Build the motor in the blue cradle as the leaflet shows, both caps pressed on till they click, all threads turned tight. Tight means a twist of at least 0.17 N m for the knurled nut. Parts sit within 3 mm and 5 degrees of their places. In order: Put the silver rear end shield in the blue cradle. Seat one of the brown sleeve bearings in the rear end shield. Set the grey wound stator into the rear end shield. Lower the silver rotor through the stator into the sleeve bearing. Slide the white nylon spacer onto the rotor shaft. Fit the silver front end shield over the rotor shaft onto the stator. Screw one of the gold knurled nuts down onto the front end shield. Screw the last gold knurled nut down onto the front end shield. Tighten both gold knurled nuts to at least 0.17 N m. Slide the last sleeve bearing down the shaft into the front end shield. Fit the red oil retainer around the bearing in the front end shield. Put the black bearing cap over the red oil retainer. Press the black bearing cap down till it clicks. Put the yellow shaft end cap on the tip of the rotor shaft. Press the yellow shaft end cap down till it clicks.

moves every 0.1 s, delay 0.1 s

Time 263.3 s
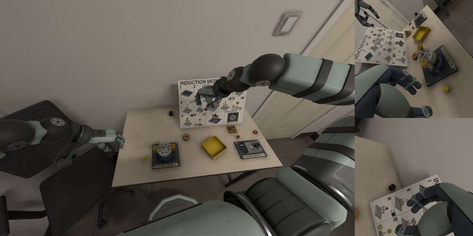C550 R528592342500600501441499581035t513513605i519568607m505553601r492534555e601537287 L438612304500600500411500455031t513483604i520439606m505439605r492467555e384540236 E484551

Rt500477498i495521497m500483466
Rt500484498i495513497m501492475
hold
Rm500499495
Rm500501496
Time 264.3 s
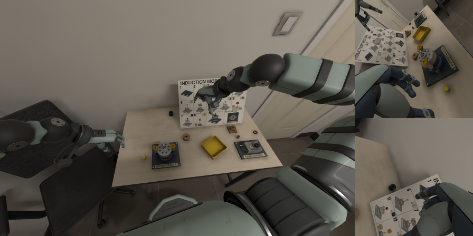C550 R528592342500600501441499581061t512490603i513589604m505537562r492534555e601537287 L438612304500600500411500455042t513494606i518425607m504456590r492467555e384540236 E484551

Li495486497m501509475
Lt500508498m501501487
Lm501501493
Lm500500496
hold
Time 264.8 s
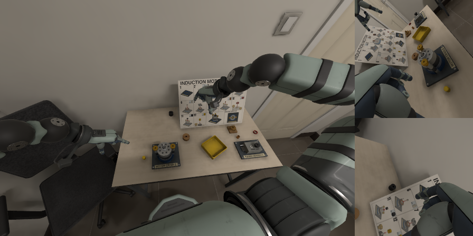C550 R528592342500600501441499581061t512490603i513589604m505537562r492534555e601537287 L438612304500600500411500455060t513510603i513410604m505464563r492467555e384540236 E484551

hold
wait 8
R496507496495498505500t500501501i500493502 L504502501496494498500t500494501i500507502
R491515492491496511500t500504501i500490502 L508505502491488495500t500490501i500510502
R490519491489495514500t500508501i500488501 L510507503489485493500t500488501i500512501
R490519492489495514500t500511501i500489500 L510507503490485493500t500489500i500511500
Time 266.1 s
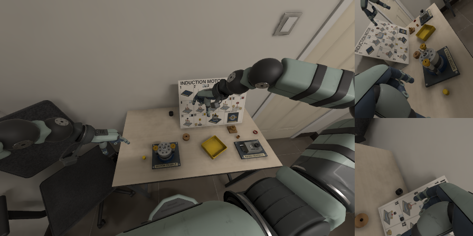C550 R525597339488599490438500578053t512493604i513579606m505537562r492534555e604543288 L440614304507599490418500443046t513501604i513421606m505464562r492467555e384541239 E484551

R489518491489495513500t500510501i500489500 L509507502491486493500t500489500i500510500
R488518490489495513500t500507499i500489500 L508507501491486492500t500489500i500510500
R489518491489495513500t500506499i500495500 L507507501491485491500t500493500i500505500
R489519491489495513500t500507499i500496500 L508507501492485491500t500496500i500505500
R489519491488494512500t500509500i500497500 L509507501493485491500t500497500i500504500
